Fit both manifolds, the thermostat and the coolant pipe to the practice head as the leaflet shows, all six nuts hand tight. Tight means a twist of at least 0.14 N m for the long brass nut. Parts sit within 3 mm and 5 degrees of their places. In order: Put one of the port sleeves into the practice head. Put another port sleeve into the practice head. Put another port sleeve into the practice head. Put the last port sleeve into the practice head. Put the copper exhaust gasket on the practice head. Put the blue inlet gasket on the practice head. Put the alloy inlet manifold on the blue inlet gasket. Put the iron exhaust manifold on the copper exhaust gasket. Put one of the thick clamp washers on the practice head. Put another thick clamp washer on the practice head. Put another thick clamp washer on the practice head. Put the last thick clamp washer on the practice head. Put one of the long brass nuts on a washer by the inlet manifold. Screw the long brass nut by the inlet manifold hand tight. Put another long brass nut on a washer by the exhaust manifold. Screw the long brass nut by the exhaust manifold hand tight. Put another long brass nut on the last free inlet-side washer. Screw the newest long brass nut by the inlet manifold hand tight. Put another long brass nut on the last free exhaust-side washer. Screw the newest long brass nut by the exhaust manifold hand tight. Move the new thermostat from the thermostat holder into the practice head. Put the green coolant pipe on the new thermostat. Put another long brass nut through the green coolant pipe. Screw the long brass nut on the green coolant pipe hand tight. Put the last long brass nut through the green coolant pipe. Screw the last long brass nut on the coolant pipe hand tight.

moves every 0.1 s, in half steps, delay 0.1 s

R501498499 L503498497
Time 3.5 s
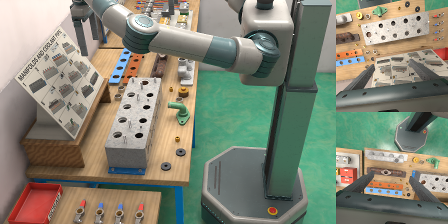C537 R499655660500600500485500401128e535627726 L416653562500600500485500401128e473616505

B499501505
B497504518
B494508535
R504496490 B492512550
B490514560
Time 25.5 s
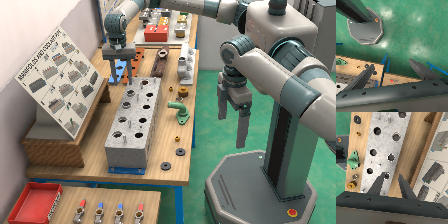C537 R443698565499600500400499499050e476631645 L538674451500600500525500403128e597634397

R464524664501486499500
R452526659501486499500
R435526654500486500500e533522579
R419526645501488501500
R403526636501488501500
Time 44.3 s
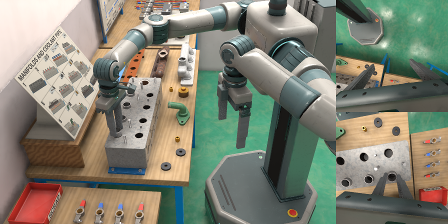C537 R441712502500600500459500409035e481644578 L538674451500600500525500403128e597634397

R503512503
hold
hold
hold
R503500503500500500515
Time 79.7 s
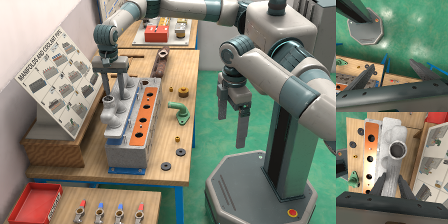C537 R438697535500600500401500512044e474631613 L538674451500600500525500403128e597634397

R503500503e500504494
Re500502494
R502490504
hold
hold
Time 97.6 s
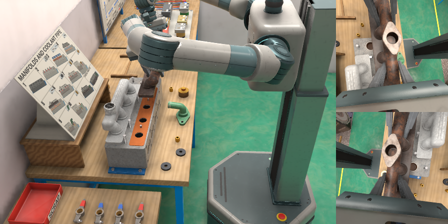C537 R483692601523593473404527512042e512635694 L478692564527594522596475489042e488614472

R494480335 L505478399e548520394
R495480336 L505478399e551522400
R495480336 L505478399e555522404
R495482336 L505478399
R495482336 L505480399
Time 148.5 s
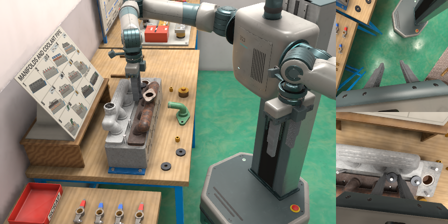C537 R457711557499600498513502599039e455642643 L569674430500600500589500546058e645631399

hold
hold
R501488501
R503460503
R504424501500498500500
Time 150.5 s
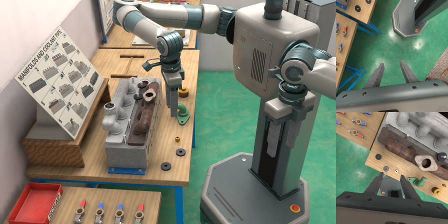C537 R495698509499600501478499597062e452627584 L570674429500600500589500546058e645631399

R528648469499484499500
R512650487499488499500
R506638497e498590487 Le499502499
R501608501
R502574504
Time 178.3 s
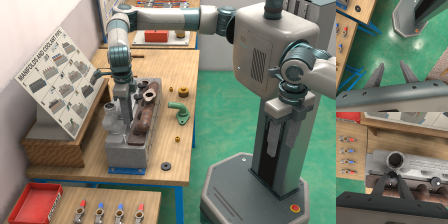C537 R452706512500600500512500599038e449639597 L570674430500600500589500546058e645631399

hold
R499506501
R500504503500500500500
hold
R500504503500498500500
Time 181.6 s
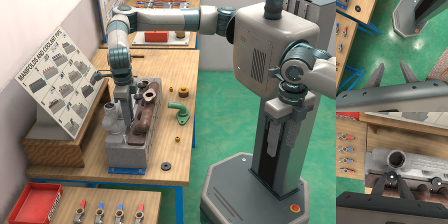C537 R453707512502600500511499599039e449640596 L570674430500600500589500546058e645631399

R500506503
R500508503
hold
R502510504
hold
hold
R500498503500500500500
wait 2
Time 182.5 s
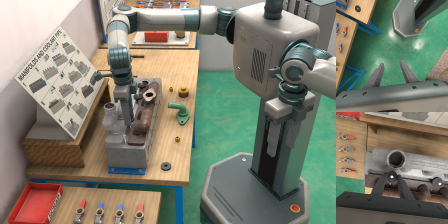C537 R453707512502600500511500599039e449640597 L570674430500600500589500546058e645631399

hold
hold
R500490503
R500480503
R500472503
R501472501499500501500
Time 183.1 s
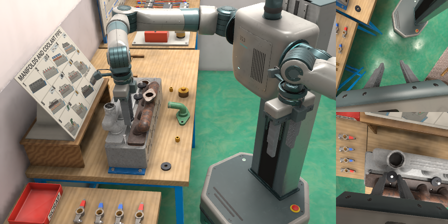C537 R452706512502600500511500599039e449640597 L569674430500600500589500546058e645631399

hold
hold
R500496503
hold
hold
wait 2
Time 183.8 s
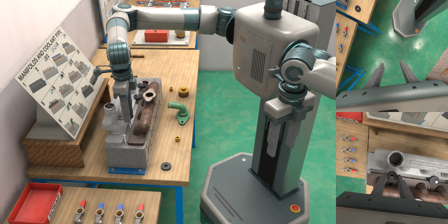C537 R452703512501600499511501599039e449638597 L570674430500600500589500546058e645631399

hold
R497500503501500501500
R496504502
R497506503500500503500
R500510503500500503500
R500510503
R500510503
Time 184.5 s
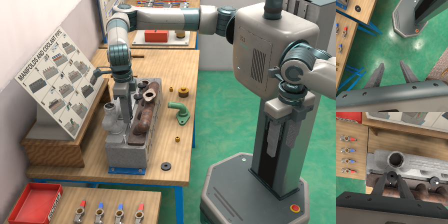C537 R452704512500600500511500599039e449638597 L570674430500600500589500546058e645631399

R500510503
R501512501
R501512501
R500498503
hold
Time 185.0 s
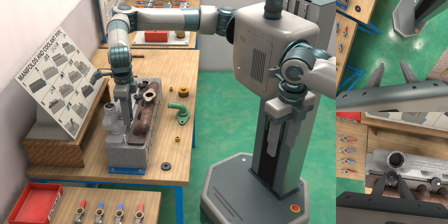C537 R452706512500600500511500599039e449639597 L570674430500600500589500546058e645631399

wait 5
R501500501
R501504501
R501506501
R501508501
hold
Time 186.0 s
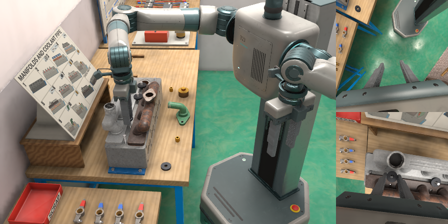C537 R452706512500600500511500599039e449639597 L570674430500600500589500546058e645631399

R501506501
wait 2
R499504501
R500504503
R502506504
hold
R503506503
hold
R504504501
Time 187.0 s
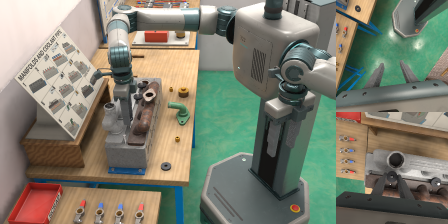C537 R452706512500600500511500599039e449640597 L570674430500600500589500546058e645631399

R501504501
hold
R499504501
R500506503
hold
R500508503
hold
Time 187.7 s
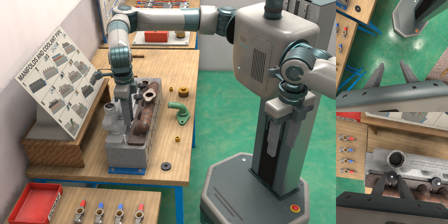C537 R452706512500600500511500599039e449640597 L570674430500600500589500546058e645631399

R499506504500500500500
hold
R499506504
R502508504
R502508504501500499500
R502510504
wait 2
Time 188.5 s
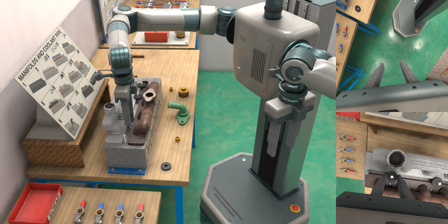C537 R453707512501600500511500599039e449640597 L570674430500600500589500546058e645631399

hold
R502508504
R500506503
hold
hold
hold
R502506504
R500498503
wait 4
R500490503499500501500
R500480503
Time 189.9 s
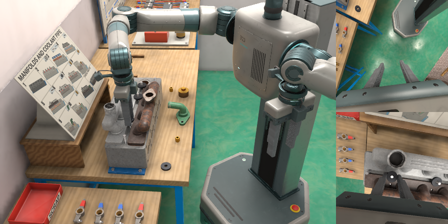C537 R453707512501600501511499599039e449640596 L570674430500600500589500546058e645631399

R500472503
R501472501499500501500
hold
hold
R500496503
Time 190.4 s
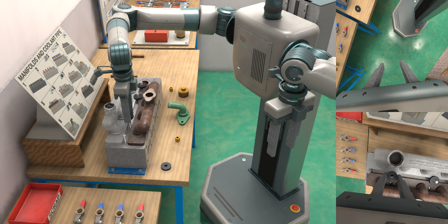C537 R453703511500600500511500599039e449638597 L570674430500600500589500546058e645631399

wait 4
R500498503
R497500503
R494504503
R497508503
R499510501
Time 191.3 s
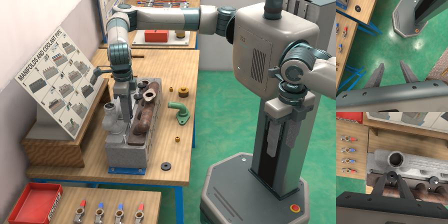C537 R452703512500600500511500599039e449638597 L570674430500600500589500546058e645631399

R500512503
R500512503
R500514503
R501514501
R500498503
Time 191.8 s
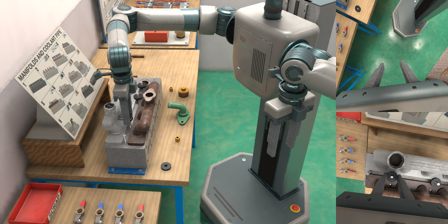C537 R452706512500600500511500599039e449640597 L570674430500600500589500546058e645631399

hold
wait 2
R501498501
hold
hold
R501500501
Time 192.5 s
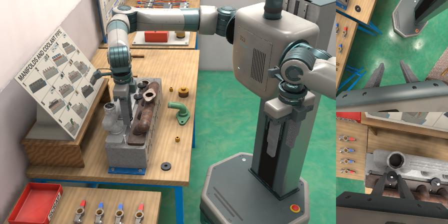C537 R452706512500600500511500599039e449640597 L570674430500600500589500546058e645631399

R501502501
R501504501
R501506501
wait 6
R500504500
R497504500
R497506503
R499506504
hold
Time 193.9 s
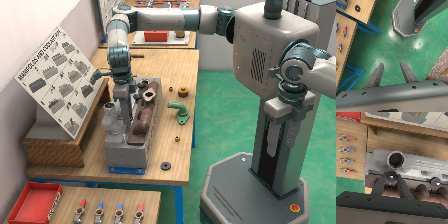C537 R452706512500600500510500599039e449640596 L570674430500600500589500546058e645631399

R500504503
R502504504
R502506504
R503506503
R503504500
R500504500
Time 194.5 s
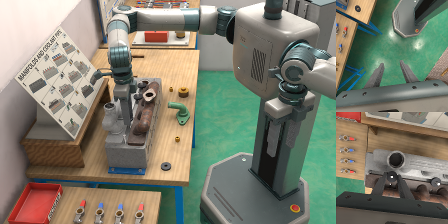C537 R452706512500600500511500599039e449640597 L570674430500600500589500546058e645631399

R500504503
R499504504
R499506504
hold
R499508504
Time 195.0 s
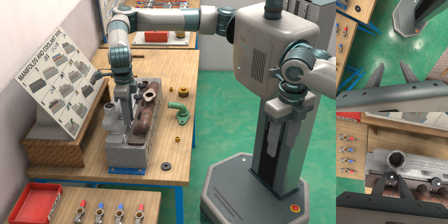C537 R452706512500600500510500599039e449640597 L570674430500600500589500546058e645631399

R500508503
R499508504
R497506503500500500500
R500506503
R500508503
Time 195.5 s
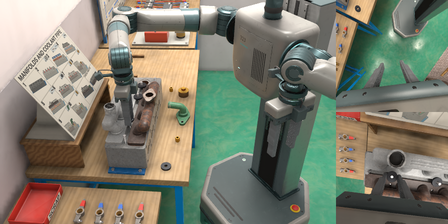C537 R453707512501600500510500599039e449641597 L570674430500600500589500546058e645631399

R500508503499500499500
R500510503
hold
R502510504
R502508504
hold
R502506504
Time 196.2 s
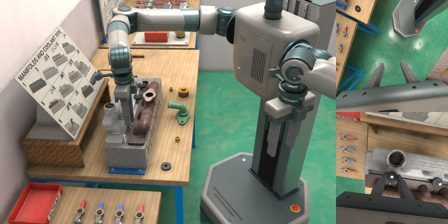C537 R453707512501600499510501599039e448641597 L570674430500600500589500546058e645631399

hold
hold
hold
hold
R500498503500500500500
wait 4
R500488503
R500480503
R500472503501500501500
R502474504
R501482501
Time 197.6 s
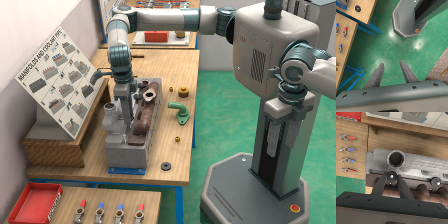C537 R452705512501600499510501599039e449640597 L569674430500600500589500546058e645631399

hold
hold
hold
hold
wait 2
R500498503501500514500
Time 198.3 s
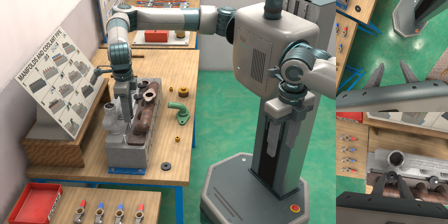C537 R453703512500600500510500599039e449638597 L570674430500600500589500546058e645631399

R500498503503500530500
R500500503503500541500
R500500503503500544500
R500500503503500544500
R500498503505500542500
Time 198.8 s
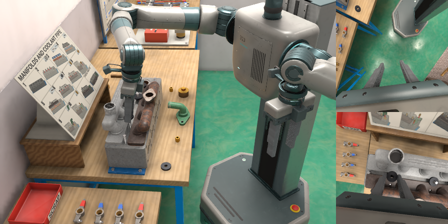C537 R452703512481598502510500599039e449635594 L570674430500600500589500546058e645631399

R500498503503500530500
hold
R501498501500500506500
hold
hold
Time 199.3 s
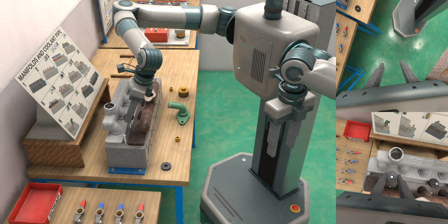C537 R452703512463593503510501599039e450632590 L570674430500600500589500546058e645631399

hold
hold
hold
R502500504
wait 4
R500502503
R500506503
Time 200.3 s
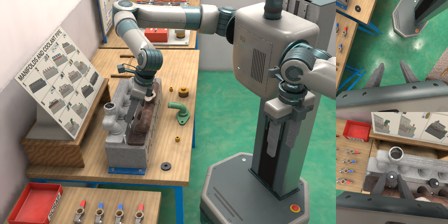C537 R452704512463593504510500599039e450633590 L570674430500600500589500546058e645631399

R502510504
R502512504
R501512501
R501512501
R500512503
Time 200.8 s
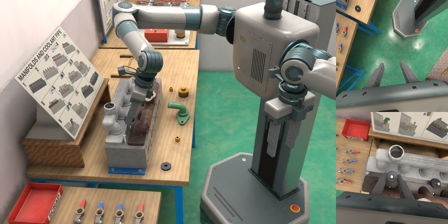C537 R452706512463593503510500599039e450634590 L570674430500600500589500546058e645631399

R500512503
R501510501
R501512501
R501512501
R500510503
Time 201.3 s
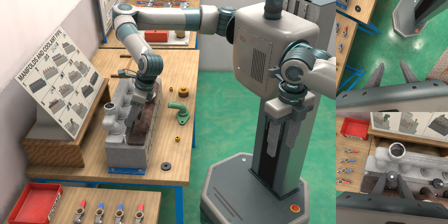C537 R452709512463593504510500599039e450636589 L570674430500600500589500546058e645631399

R500506503
hold
hold
R502502504500500500514
R502502504500500500512
hold
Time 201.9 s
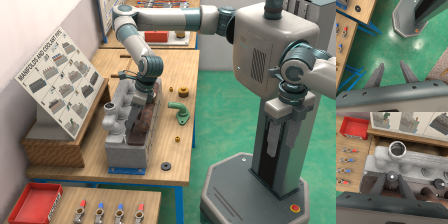C537 R452710512463593503510500599052e450637589 L570674430500600500589500546058e645631399

hold
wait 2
R500498503498500493500
R500490503499500480500
R501478501497500468500
R501466501495500461500
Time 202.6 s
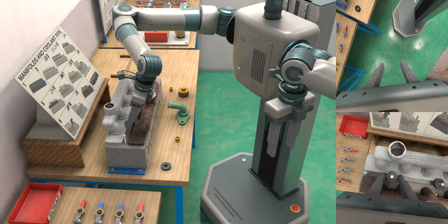C537 R452710512466594503510500599051e450637590 L570674430500600500589500546058e645631399

R503460503494500456500
R503456503494500454500
R504442501494500462500e499490518
R504424501497500476500e504468504
R517404491
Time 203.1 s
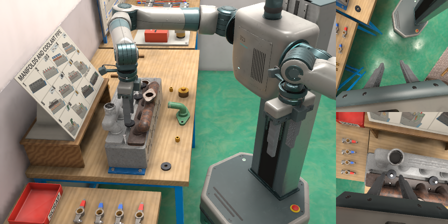C537 R453702512495600501510500599051e449637596 L569674430500600500589500546058e645631399

R538390473
R567410450
R593458428
R608512414500502500512
R613552411
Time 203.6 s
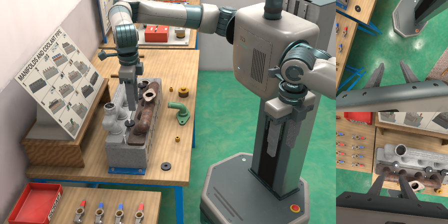C537 R462685505499600500510500599051e452627588 L570674430500600500589500546058e645631399

R609580416
R599602425
R578622441
R553640459
R532650477
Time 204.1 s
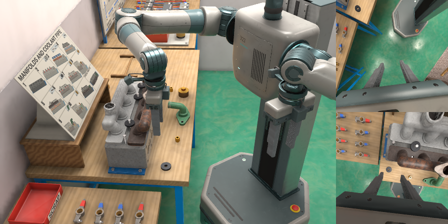C537 R483701488499600501511499599063e456634568 L570674429500600500589500546058e645631399

R515650492
R507632498
R503602503
R501566501
R501534501
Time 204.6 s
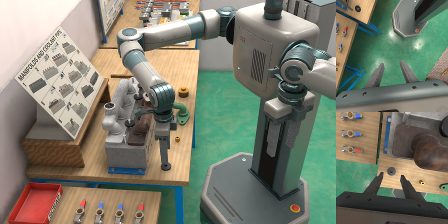C537 R486730484500600501511499599063e456651563 L569674430500600500589500546058e645631399

hold
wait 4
R500498503
hold
hold
R497520500
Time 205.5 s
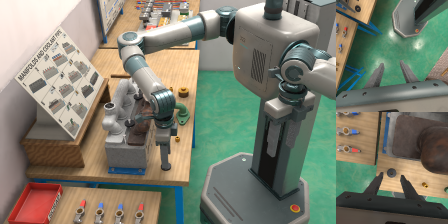C537 R487734484500600500511500599063e456654563 L570674430500600500589500546058e645631399

R496540499
R496548499
R497540500e503518497
R499524501e503512497
Re501504499
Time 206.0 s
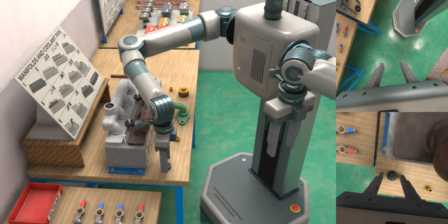C537 R486741484500600500511500599063e457658562 L569674430500600500589500546058e645631399

hold
hold
R501498501
R501498501500500500460
R501498501500500500460
R501498501500500500460
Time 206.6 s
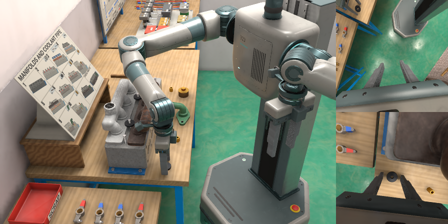C537 R486743484500600500511500599063e457659562 L570674430500600500589500546058e645631399

R501498501499500501461
hold
hold
hold
hold
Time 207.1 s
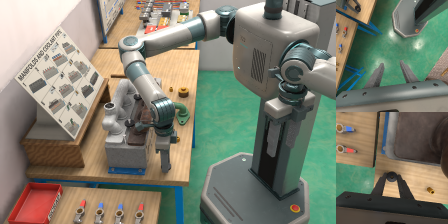C537 R486743484499600500511500599039e457658562 L570674430500600500589500546058e645631399

R500470503
R500438503
R500394503
R502364504501500499500
R502342504
R500332503
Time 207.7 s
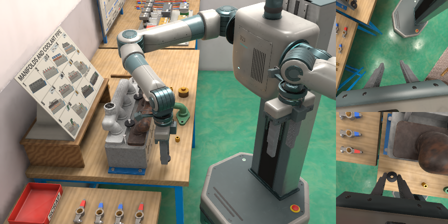C537 R486729484499600499511501599039e456650563 L570674430500600500589500546058e645631399

R493330505
R479336508
R441366514
R400406520
R365458523
